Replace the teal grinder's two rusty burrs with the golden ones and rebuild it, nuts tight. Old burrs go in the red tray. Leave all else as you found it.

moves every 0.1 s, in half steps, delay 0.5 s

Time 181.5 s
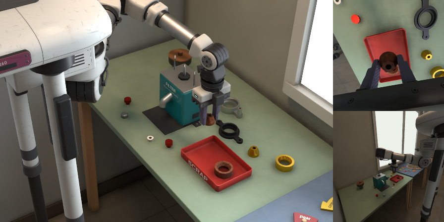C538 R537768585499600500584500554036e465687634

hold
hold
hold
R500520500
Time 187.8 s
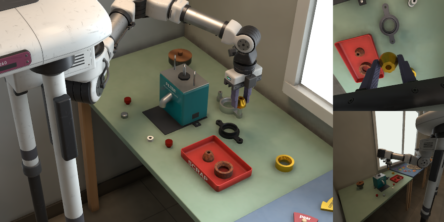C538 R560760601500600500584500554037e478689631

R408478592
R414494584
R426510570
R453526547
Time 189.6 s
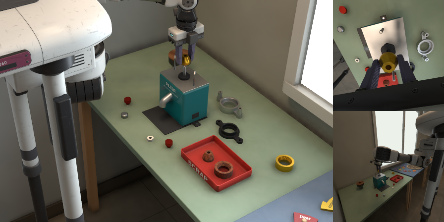C538 R519750642500600500584500554037e429685634

R500524500
R500524500
R500522500
R500518500
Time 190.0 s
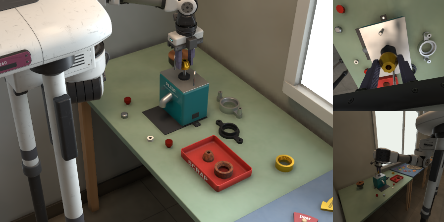C538 R519755641500600500584500554037e429687634

R500510500
hold
hold
R500500500500500500513
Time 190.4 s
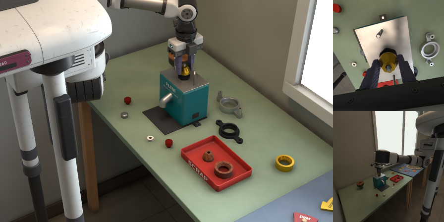C538 R519760641500600500584500554037e430690635

hold
hold
hold
hold
hold
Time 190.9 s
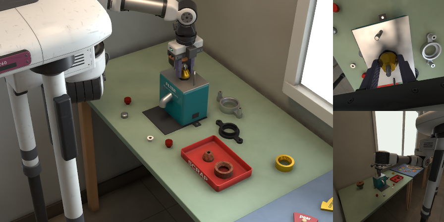C538 R519763641500600500584500554037e430691635

R500500500500500500504
hold
R500486500
R500464500
R500442500
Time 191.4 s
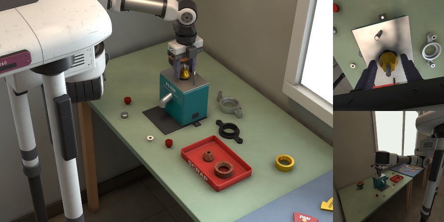C538 R519763641500600500584500554050e430691635

R500432500
R510438502500500500534
R528454505
R555476508
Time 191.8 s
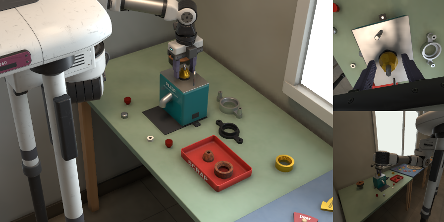C538 R519762641500600500584500554054e430691635

R586496513
R604518515
R610538516
R601560515
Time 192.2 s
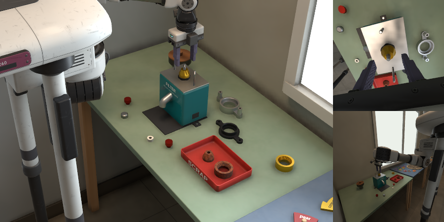C538 R519750641500600500584500554054e430684634

R590578511
R573594510
R558606508500502500500
R541612507
